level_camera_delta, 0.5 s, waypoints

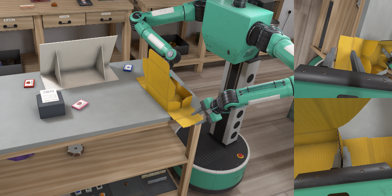R 93 942 1535, -53 78 -33, -53 0 85, 2. L 299 902 1198, -54 78 32, -40 -58 71, 40. Base. Camera 1823, 4 56 83, 100 -7 0

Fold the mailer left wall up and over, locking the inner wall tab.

R498500503482500492498 L489527519503500502460
